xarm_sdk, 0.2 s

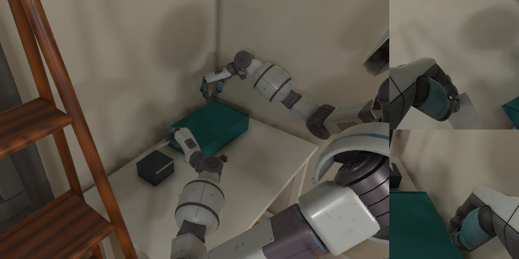R 891 -299 188, 17 12 -98, 77 60 21, 0, tips 17 49 152, 30 63 154, 6 64 154. L 786 57 191, 85 -12 -51, -51 6 -86, 0, tips 21 -52 151, 30 -67 153, 6 -70 152. Base. Camera 7 776 999, 55 -60 -58, -74 -67 -1
right.set_servo_cartesian([890.8, -299.0, 187.6, 167.9, 0.4, 128.0])
right.set_gripper_position(0)
right.move_thumb(16.6, 49.2, 151.6)
right.move_index(30.3, 62.5, 154.3)
right.move_middle(5.5, 63.8, 154.5)
left.set_servo_cartesian([785.6, 57.4, 191.0, -121.0, -0.6, -97.8])
left.set_gripper_position(0)
left.move_thumb(21.4, -51.9, 151.3)
left.move_index(29.5, -67.3, 153.4)
left.move_middle(5.6, -69.5, 152.4)
base.move(0.0, 0.0, 0.0)

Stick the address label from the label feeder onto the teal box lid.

right.set_servo_cartesian([890.8, -299.1, 187.5, 167.9, 0.4, 128.0])
right.move_thumb(16.6, 50.4, 151.4)
right.move_index(29.9, 61.7, 154.0)
right.move_middle(5.7, 62.8, 153.9)
left.set_servo_cartesian([786.0, 23.7, 198.2, -121.0, -0.6, -97.9])
left.move_thumb(22.5, -62.2, 147.3)
left.move_index(29.3, -59.5, 150.4)
left.move_middle(5.8, -65.8, 150.7)
